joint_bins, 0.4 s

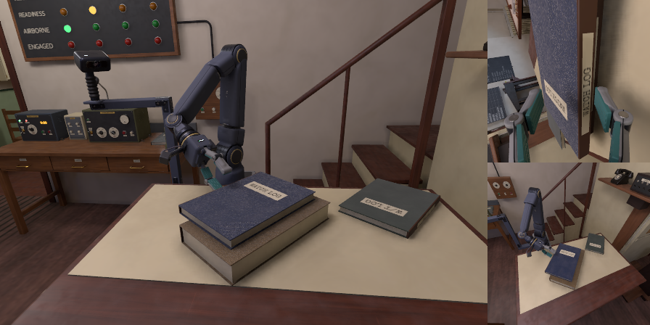R joints 39 -13 4 143 71 68 -36, 406 38 84, 57 66 -49, -32 -37 -87, 62. Camera 1030 183 371, -93 -13 -36, -13 99 -4

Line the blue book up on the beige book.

128 125 128 128 127 129 131 164
